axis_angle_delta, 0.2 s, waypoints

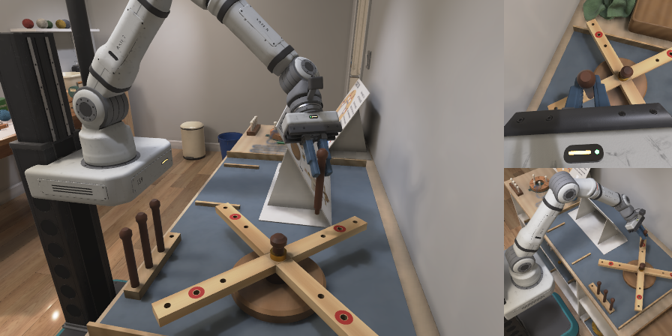R 673 -194 228, 28 -66 -70, -92 -40 0, 15. Base. Camera 663 -793 480, -20 90 -39, 98 21 -1

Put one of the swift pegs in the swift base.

position: 5.6 0.8 -3.2; rotation: 0.04 -0.05 1.00 6.7; gripper: 0.6
base: 0.0 0.0 0.0
